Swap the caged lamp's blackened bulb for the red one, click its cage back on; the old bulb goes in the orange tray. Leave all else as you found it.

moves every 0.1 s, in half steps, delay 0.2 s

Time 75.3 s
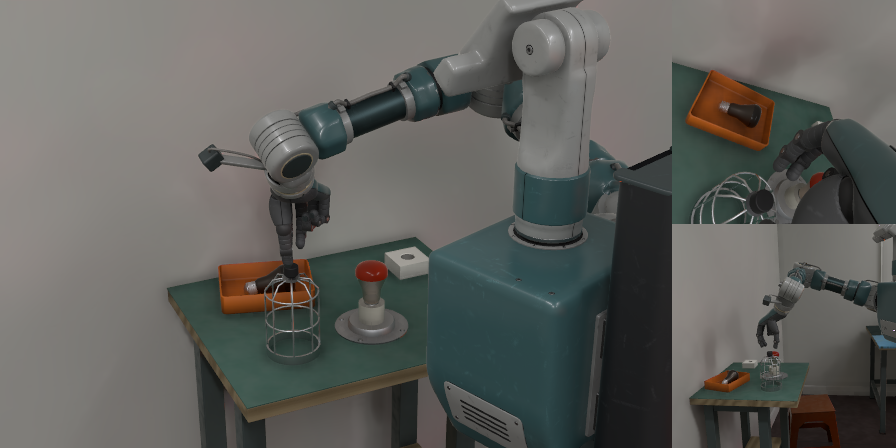C524 R482673611501600500512500599043t515518624i524576626m506576625r490540566l479539560e554610615

R501510497t500505500i500495500m500495500
R502520496
R502524496
R501522497t500504500i500497500
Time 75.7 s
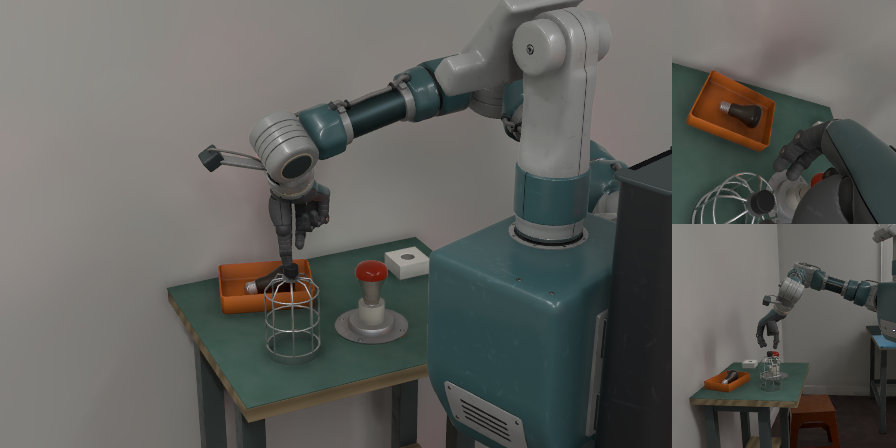C524 R482674611500600500512500599042t515518624i524575626m506575625r490540566l479539560e554610615

R501520497t500501500i500499500m500499500
R501518497
R501512497
hold
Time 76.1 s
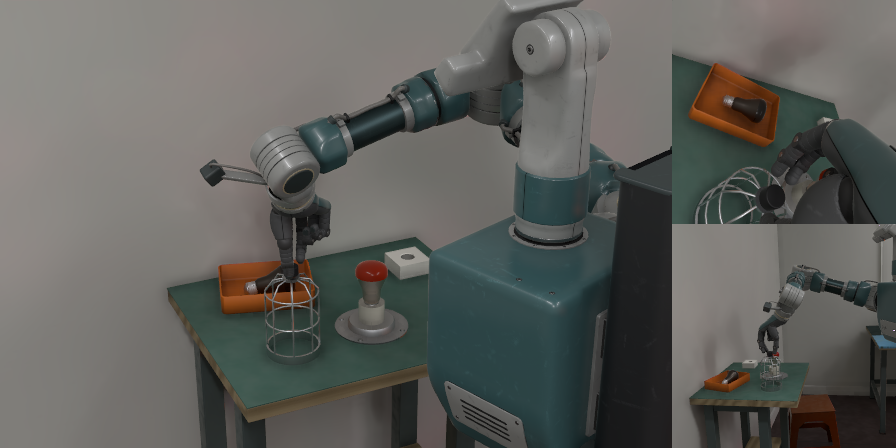C524 R482679611501600500512500599032t515523624i524570626m506571625r490540566l479539560e554613616

hold
Rt500503500i500496500m500498500
Rt500505500i500494500m500496500
Ri500494500m500495500
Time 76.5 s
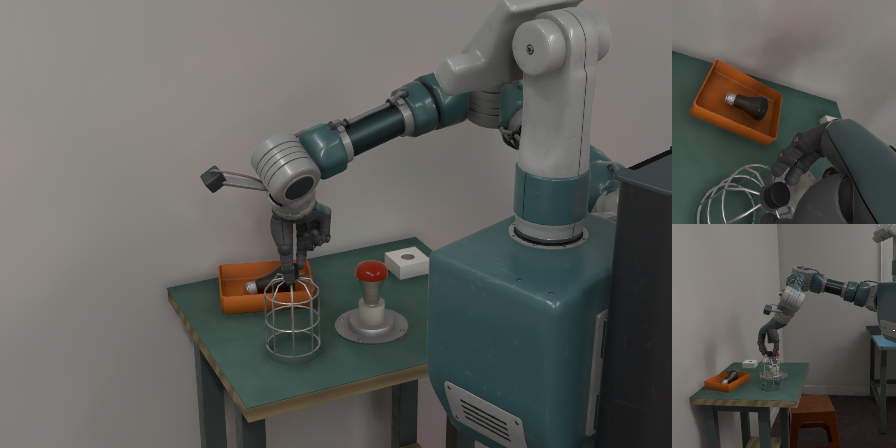C524 R482680611501600500512500599032t515523624i524570626m506571625r490540566l479539560e553614616

Rt500505500i500494500m500495500
Rt500504500i500494500m500495500
Rt500504500i500494500m500495500
Rt500502500m500495500
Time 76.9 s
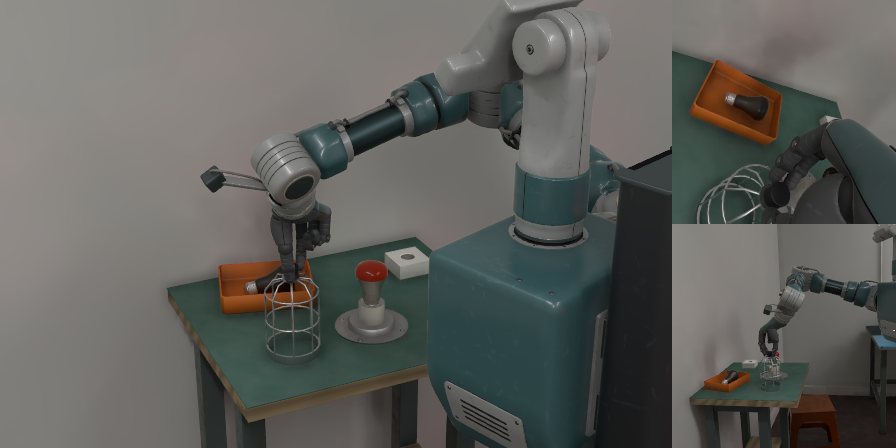C524 R482680611501600500512500599022t515528624i524564626m506566625r490540566l479539560e553614616

Rt500499500i499499499m500495500
Rm500495500
Rm500495500
Rt500507498i500496499m500500499
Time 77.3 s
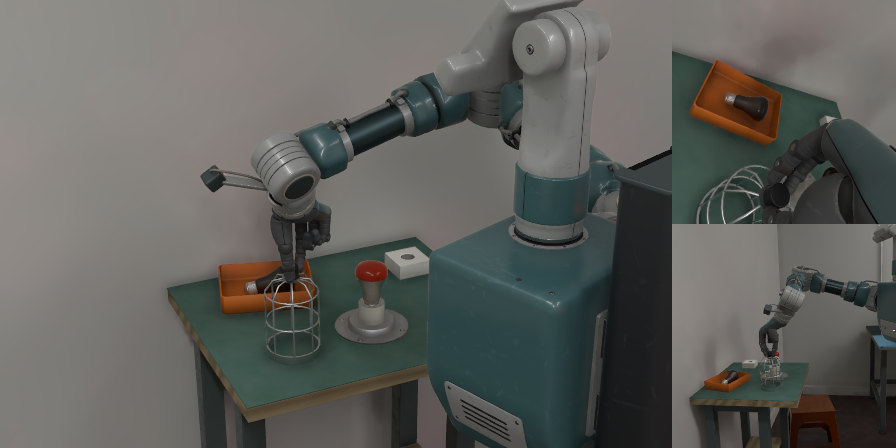C524 R482680611501600500512500599017t515528625i524561626m506560625r490540566l479539560e553614616

Rt501513497i499493499m500498498r500500498l500501498
R498496497t501512497i500494499m500499498r500500497l501500497
R499484498t501511497i499494498m500496498
R501468497500498500500t501511497i499493498r500500497l501500497
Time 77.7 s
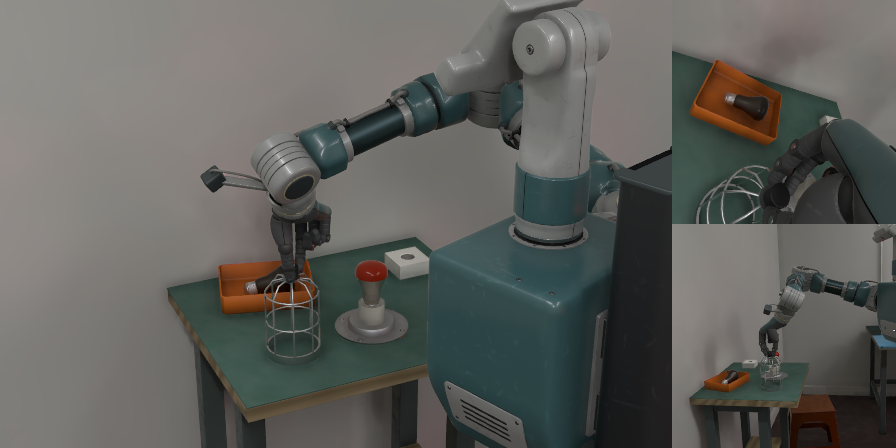C524 R482680611501600500512500599015t515529624i524560626m506559625r490540566l479539559e553614616

R501446497500494500500r500500497e517472496
R501426497500490500500l500500498e520462494
R502406499500486500500t502512497i498492497m500495498r500500497l500500498e529456492
R508398502500482500500t502514497l500500498
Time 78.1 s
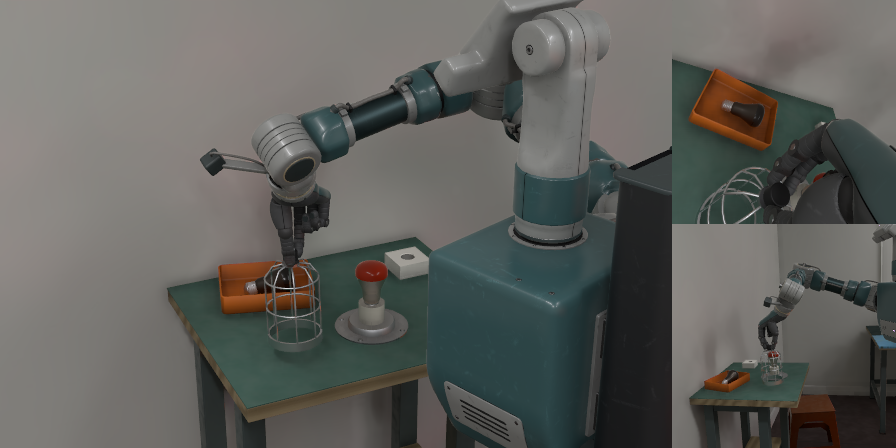C524 R482672611500600500509500600014t514530624i524560626m506559625r490540561l479539555e555610616

R530404516500478500500t503515496i498491497m499494498r500501497l500501498
R553422531500478500500l500501498
R577456544500478500500m499494497r500501498
R588482551501480502500l500501499e619518518
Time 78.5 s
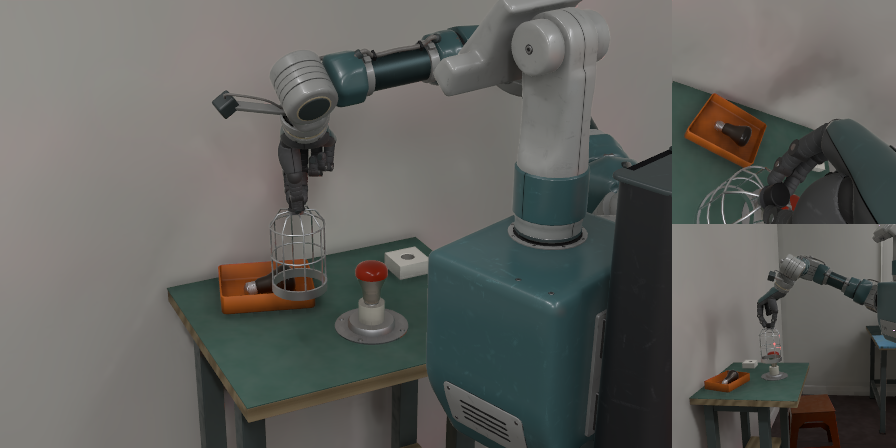C524 R486652613501600500495500600014t515530625i524560626m506559625r490540558l479540553e564602615

R590498552500482500500e618528513
R583502547500484500500i498490497m500495498r499501499l500501499e608534506
R560512534502488499500e579532502
R535516519502492499500
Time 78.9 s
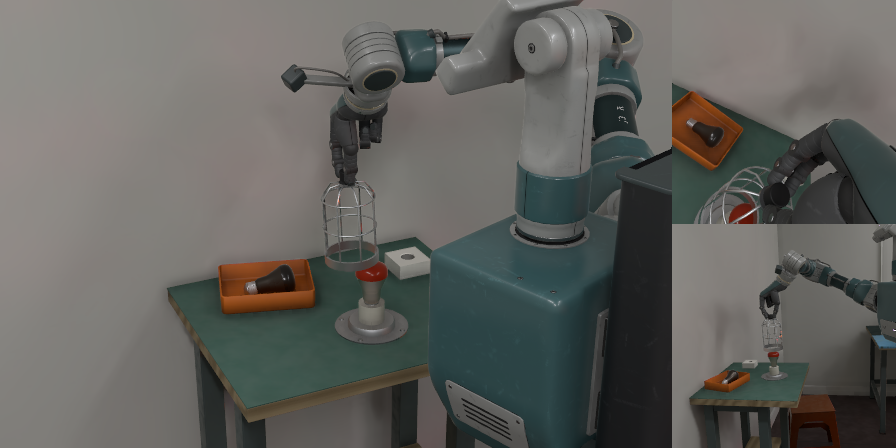C524 R504649624500600499481501598013t515530625i524560626m506558625r491541557l478541552e588605618

R513512505r500502499
R503504501500498500500
hold
hold
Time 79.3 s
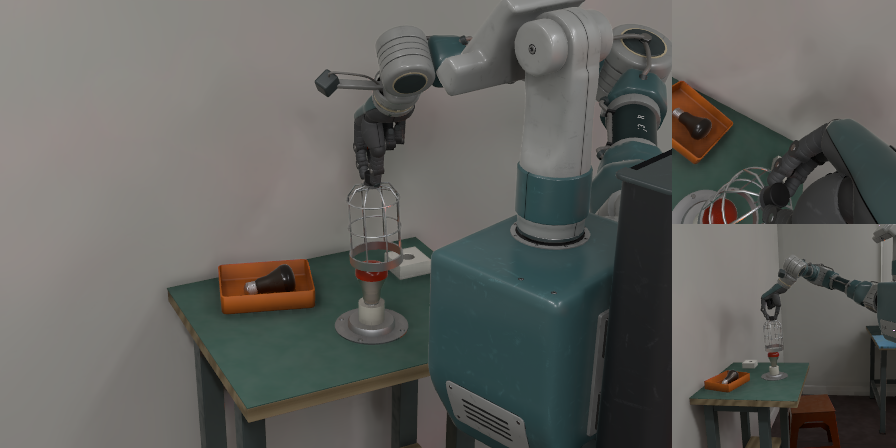C524 R511651629500600500476500597014t515530625i524560626m506559625r490543556l478541551e599610618

R494516499
R491534501
R494554502
R497562499
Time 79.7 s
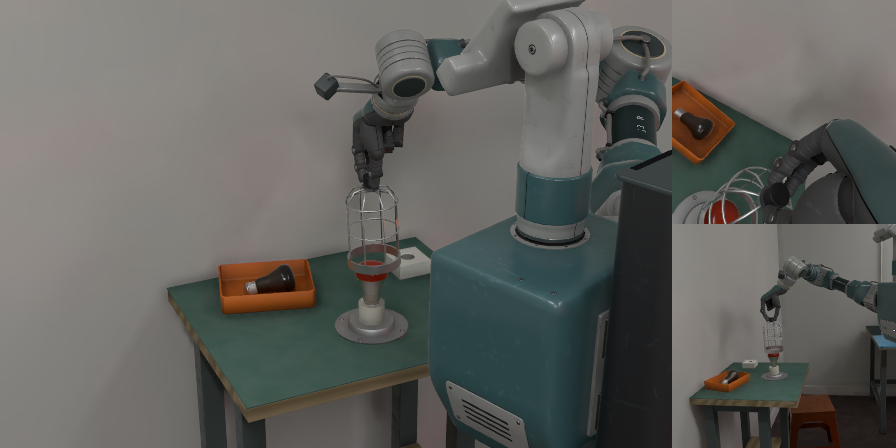C524 R510654629500600500475500597014t515530625i524560626m506559625r490543556l478541551e599611619

R501568497
R501566497e499520506
R501554497
R499538496
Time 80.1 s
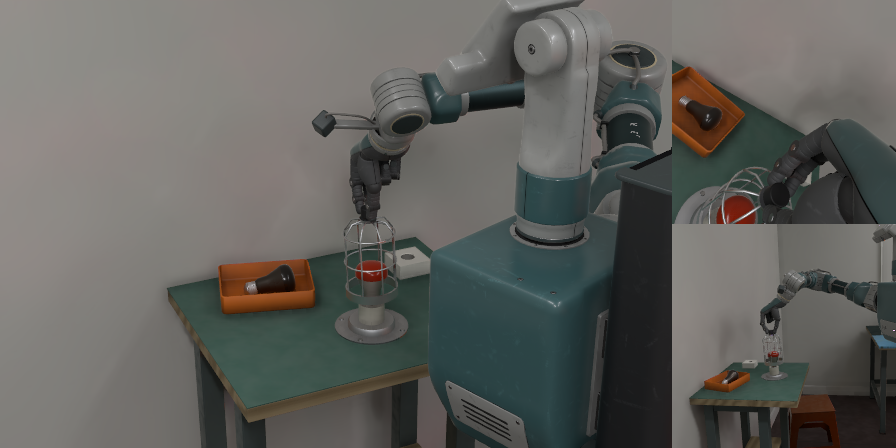C524 R510667629500600500475500597014t515530625i524560626m506559625r490543556l478541551e598616620

R501528497
R501520497
R501516497
R502514496
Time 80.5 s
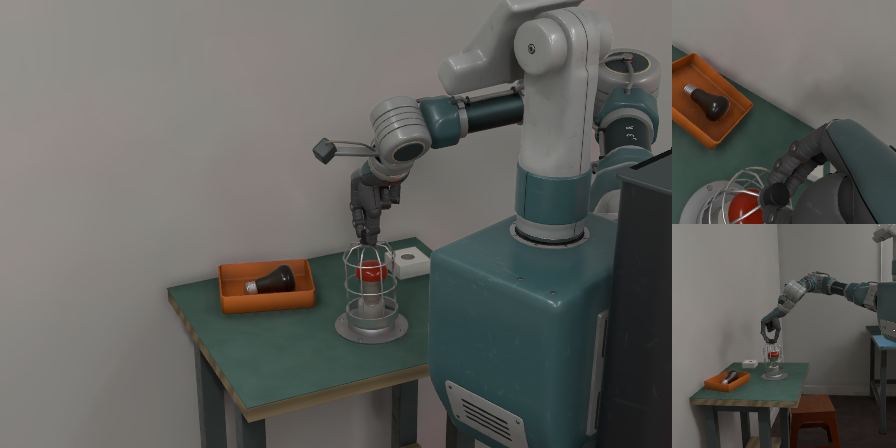C524 R510676629500600500476500597014t515530625i524560626m506559625r490543556l478541551e598619621

R507510495
R508508494t501514496i498489496
hold
R502500496
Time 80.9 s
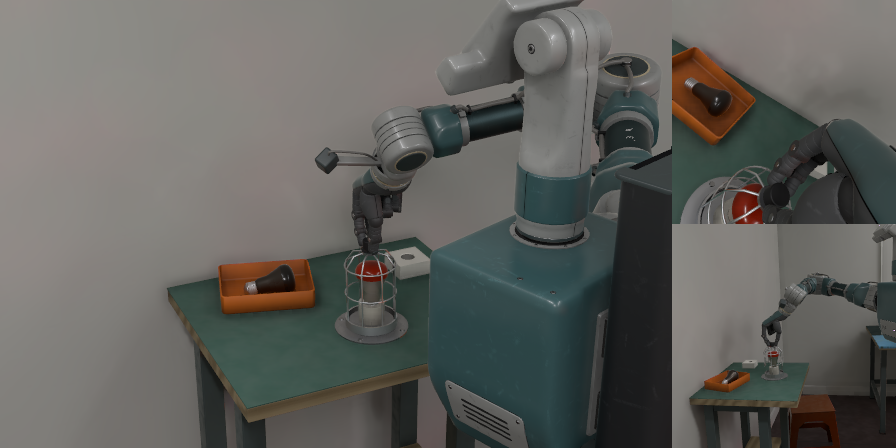C524 R511679629500600500475500597014t515530625i524560626m506559625r490543556l478541551e598620622

hold
hold
R501508497
R501516497
R501522497
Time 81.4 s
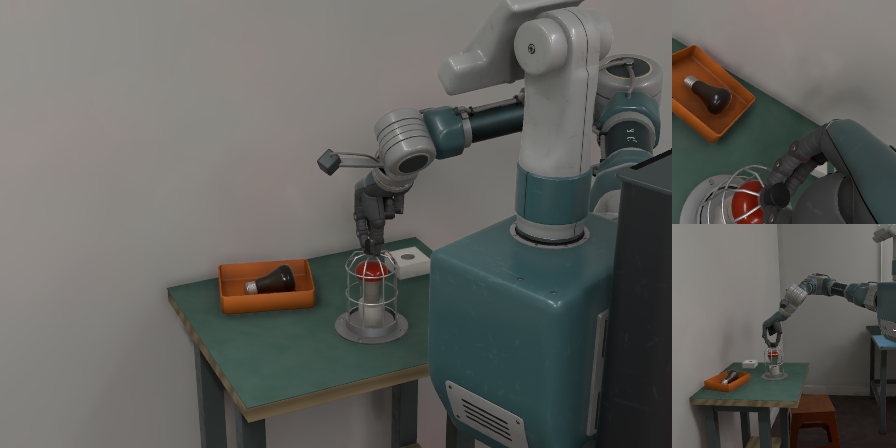C524 R511679629500600500476500597013t515530625i524559626m506558625r490543556l478541551e599621622

R501528497t502515496m500497499
R501536497i499492497m500495498
R502540496
R503540498
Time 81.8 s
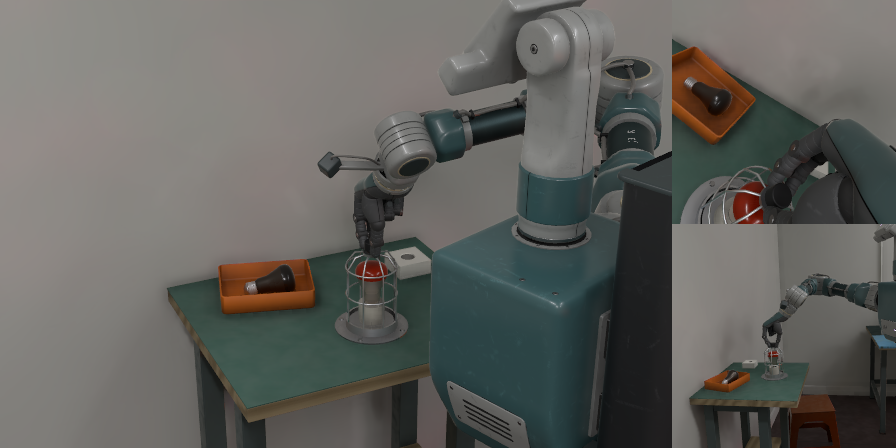C524 R511680629499600501476499597013t514530624i523558625m506558624r490543556l478541551e599621622

hold
hold
R502526496
R502512496
R501500497e502494499
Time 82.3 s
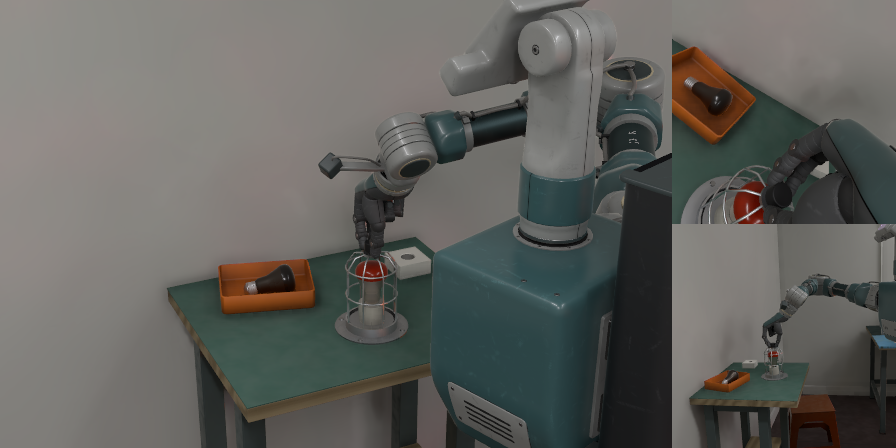C524 R511680629498600501476499597013t514530624i524559625m506558624r490543556l478541551e599622622

R501492497e501490497
R501492494
hold
hold
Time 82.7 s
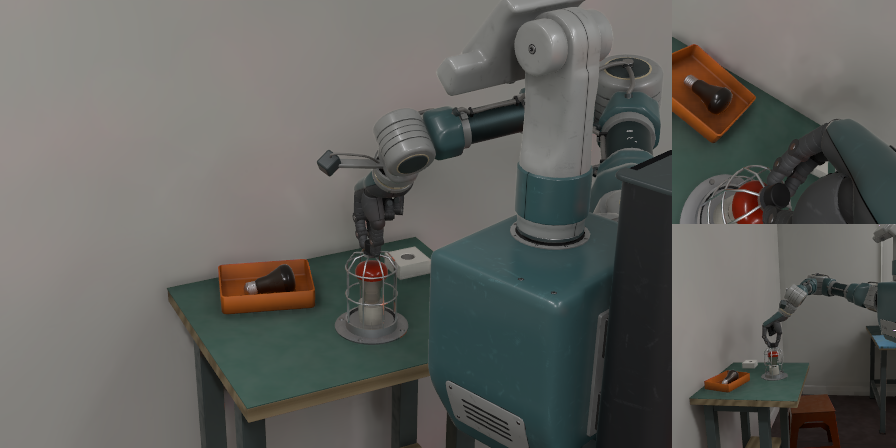C524 R511680629500600499476501597013t515530625i524559625m506558625r490543556l478541551e599621622

R501494497
Rt501511497i498493498m500496498
R501496497t500504499i499498499m500498499
R501498497t500499500i500501500m500501500
R501500497t500499500m500501500
Rt500498500i500501500m500502500
Rt500498500i500502500m500502500
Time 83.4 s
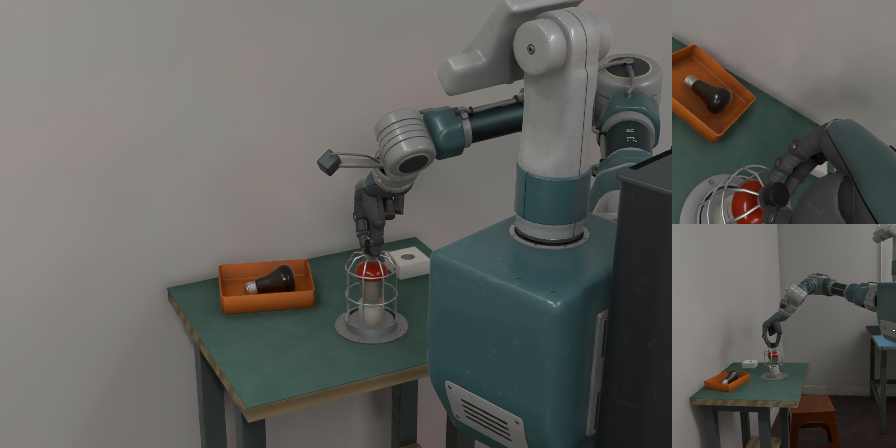C524 R511679629500600500475500597015t515530625i524561626m506559625r490543556l478541551e599621622

Rt500495500i500507500m500506500r500499501l500499501
Rm500507500r500500503l501498503
Rt500498500r500499505l501498505
Ri499501500r500497505
Rr500498506
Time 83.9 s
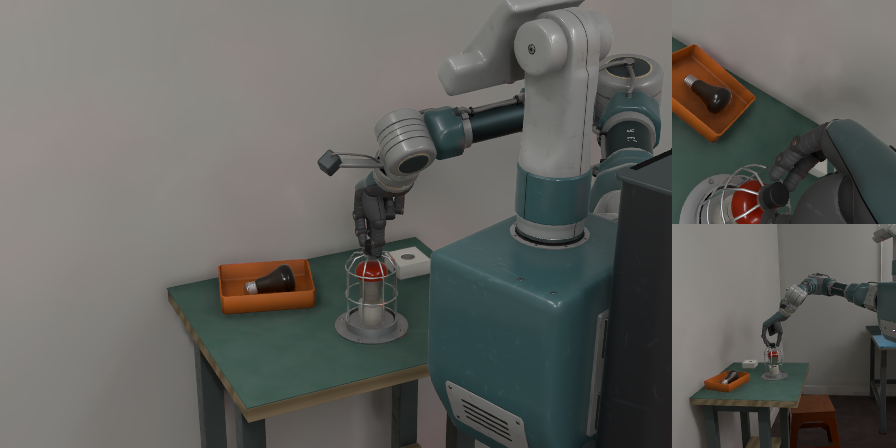C524 R511679629500600500476500597026t515525625i524567626m506565625r490543557l478540552e599621622

Rr500500503l500500502
R499496498t500499500i500502500m500502500r500501503
R498484497t500493500i500507500m500507500r500500502l500500502
R499468496t500489500i500511500m500511500l500500502
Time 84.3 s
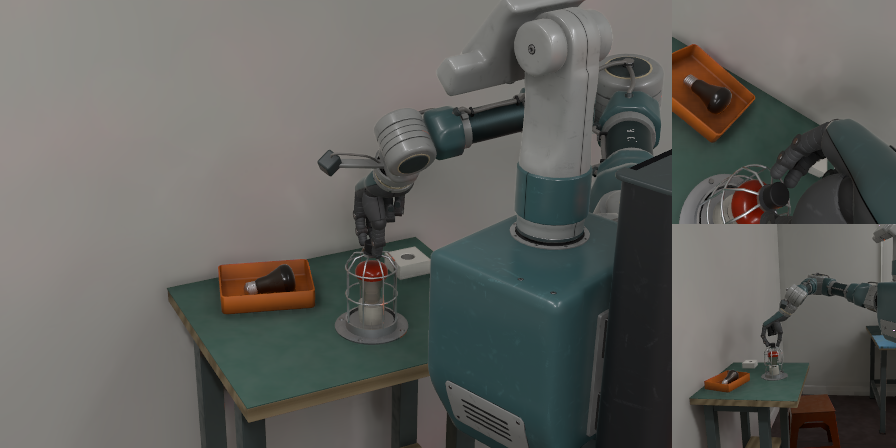C524 R511679629500600500476500597028t515525625i524568626m506568625r490541563l479539556e599621622

R502448492
R504434485l500500502
R507434471r500500501e506470491
R509444460
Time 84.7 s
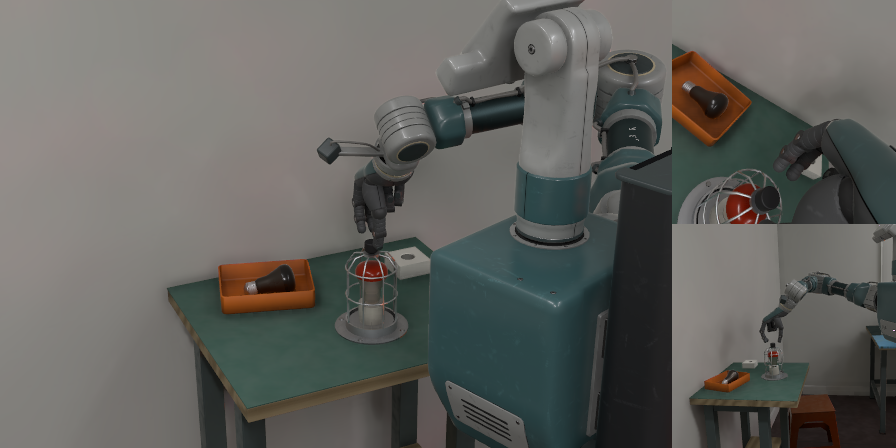C524 R511673628500600500475500597047t515516625i524578626m506578625r490541565l478539559e599619621

R507460461
R505476472
R503488486
R501496494
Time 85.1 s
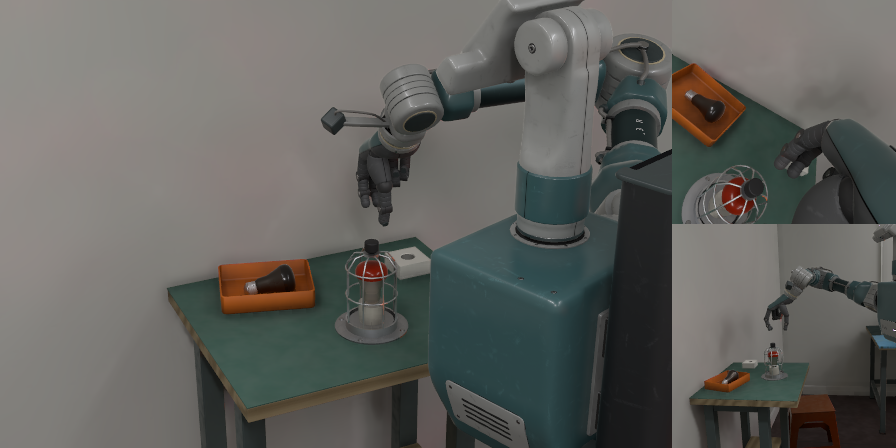C524 R513661622500600500475500597050t515514625i524579626m506579625r490541566l478539560e600613619

hold
hold
hold
hold
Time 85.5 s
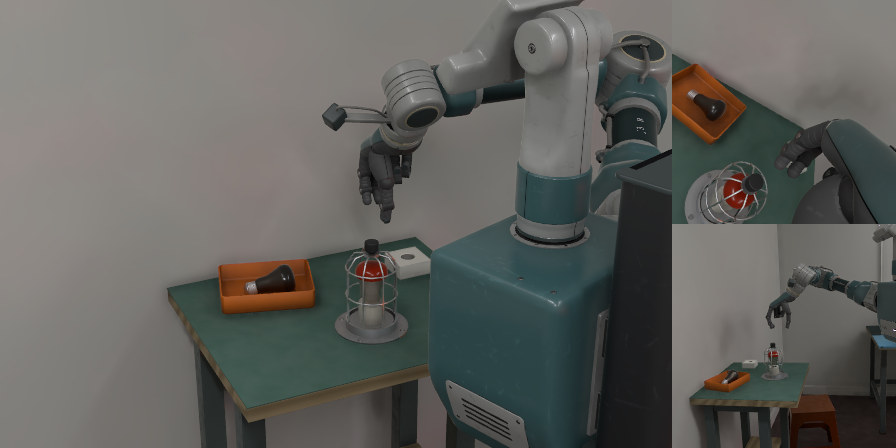C524 R513660620500600500476500597050t515514625i524579626m506579625r490541566l478539560e600612619

hold
hold
hold
hold
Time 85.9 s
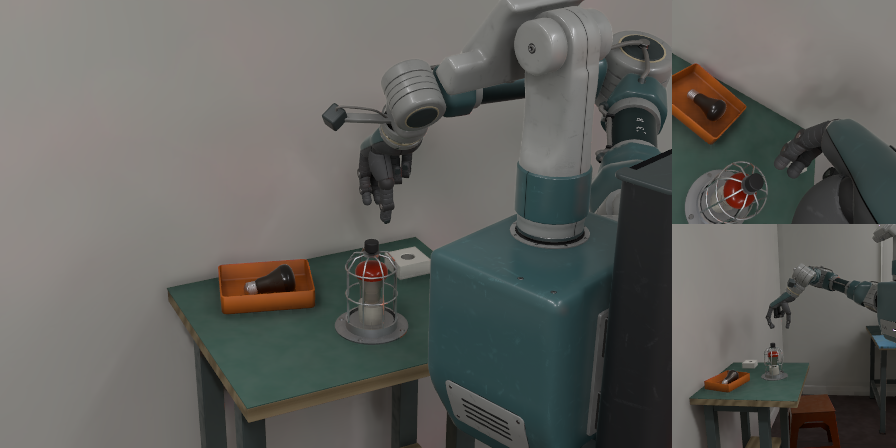C524 R513660620500600500476500597050t515514625i524579626m506579625r490541566l478539560e600612619

hold
hold
hold
hold
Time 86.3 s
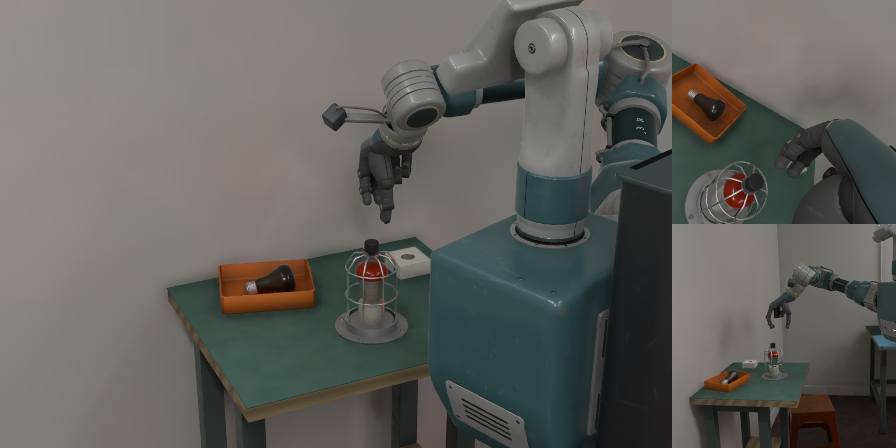C524 R513660620500600500476500597050t515514625i524579626m506579625r490541566l478539560e600612619

done
